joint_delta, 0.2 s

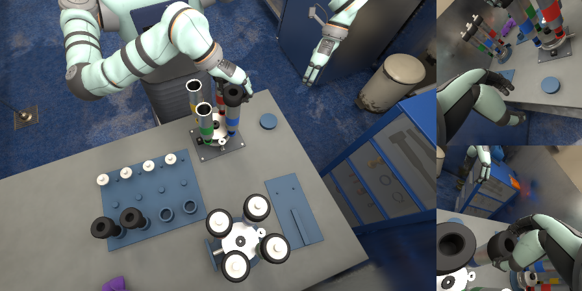R joints 104 27 -45 84 104 -102 57, 536 92 1081, 1 1 -100, 65 76 2, 44, tips 12 12 104, 21 69 105, 5 68 105. L joints 70 103 -49 104 140 -69 -7, 502 358 1002, 0 0 -100, -71 71 0, 43, tips 13 -11 104, 20 -67 105, 5 -67 105. Torso joints 168. Base. Camera 878 -62 1578, -40 13 -91, 35 94 -2

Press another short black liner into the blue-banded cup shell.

R501499499498501499500501t501500500i499501500m500501500 L500500500500500500500501t500500500i500500500m500500500 B500500500
